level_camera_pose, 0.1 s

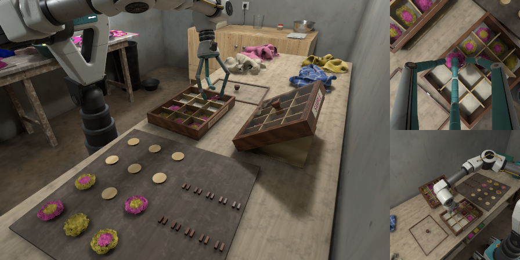R 62 396 824, 9 92 -38, -95 19 24, 55, tips 0 -34 200, 32 18 201, 27 -15 166. Base. Camera 472, -1 56 83, 100 1 0
R515599456509592462405519524055t500500500i500500500m500500500 B500500500

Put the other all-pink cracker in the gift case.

R515603455509592462405519524040t500505499i494493499
